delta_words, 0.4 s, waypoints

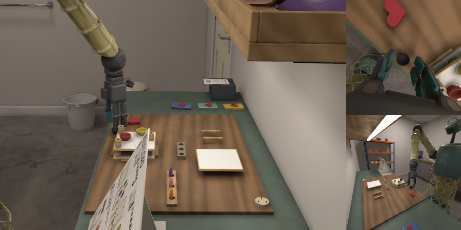R -197 596 1395, 0 100 0, 52 0 -86, 50. Base. Camera 660, 1 38 93, 100 -2 0

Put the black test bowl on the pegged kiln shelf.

R down 29 away 1 B500500500
